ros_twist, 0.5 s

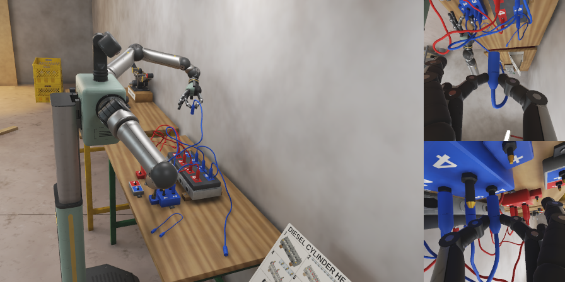R 335 -64 102, 40 73 -55, -87 49 3, 10, tips 0 -14 143, 23 77 145, 0 13 145, -23 78 145. L 568 130 443, -26 -73 -63, 94 -34 0, 11, tips 0 14 145, 23 -78 145, 0 -15 146, -23 -78 145. Base. Camera -190 -1623 1026, 42 82 -38, 90 -42 9

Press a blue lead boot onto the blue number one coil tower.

right_twist: {linear: {x: -0.001, y: 0.000, z: -0.032}, angular: {x: 0.00, y: 0.00, z: 0.00}}
right_gripper: {position: 0.000}
right_thumb: {thumb_x: 0.000, thumb_y: 0.000, thumb_z: 0.000}
right_index: {index_x: 0.000, index_y: 0.000, index_z: 0.000}
right_middle: {middle_x: 0.000, middle_y: 0.000, middle_z: 0.000}
right_ring: {ring_x: 0.000, ring_y: 0.000, ring_z: 0.000}
left_twist: {linear: {x: -0.001, y: -0.001, z: 0.001}, angular: {x: 0.00, y: 0.00, z: 0.00}}
left_gripper: {position: 0.000}
left_thumb: {thumb_x: 0.000, thumb_y: 0.000, thumb_z: 0.000}
left_index: {index_x: 0.000, index_y: 0.000, index_z: 0.000}
left_middle: {middle_x: 0.000, middle_y: 0.000, middle_z: 0.000}
left_ring: {ring_x: 0.000, ring_y: 0.000, ring_z: 0.000}
cmd_vel: {linear: {x: 0.000, y: 0.000}, angular: {z: 0.000}}
